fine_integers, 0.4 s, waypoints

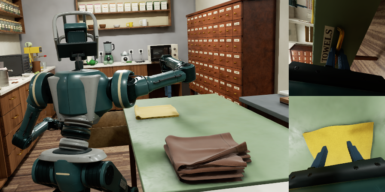R 482 -336 904, 1 0 -100, -92 -40 -1, 55. L 423 228 705, 36 -91 -23, -8 21 -97, 10. Base. Camera -1273 -661 1238, 95 26 -18, 25 -97 -6
48225,-33590,90389,-26264,17174,-70,5513,42278,22796,70543,-4239,22541,-17903,973,0,0,0

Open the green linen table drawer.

48245,-33590,90384,-26234,17177,-59,5512,41933,23855,70347,-4227,22560,-17974,2,-3,-5,3
